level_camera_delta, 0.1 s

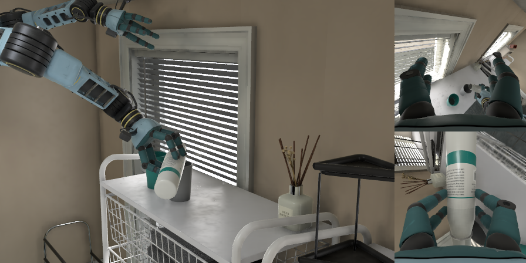R -67 307 1138, 69 65 -33, -60 76 26, 43, tips 19 -28 130, 19 31 131, -19 32 131, -19 -30 131. L -144 -13 1413, 91 36 -20, -8 -32 -94, 112, tips 19 66 131, 19 -66 131, -19 -66 131, -19 66 131. Camera 1287, 0 20 98, 100 0 0

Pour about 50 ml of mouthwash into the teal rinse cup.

R500500500500500500486t500516496i500474493m500473493r500525493 L500500500
